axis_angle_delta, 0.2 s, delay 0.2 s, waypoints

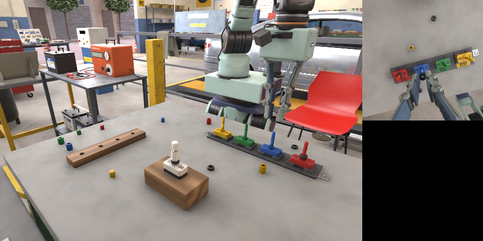R 398 333 1009, 0 -1 -100, 0 -100 1, 15. Base. Camera 917 512 1201, -67 -63 -39, -68 73 -1

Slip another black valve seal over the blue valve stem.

position: -0.5 0.5 -2.7; rotation: 0.63 0.39 -0.67 0.7; gripper: 0.0
base: 0.0 0.0 0.0
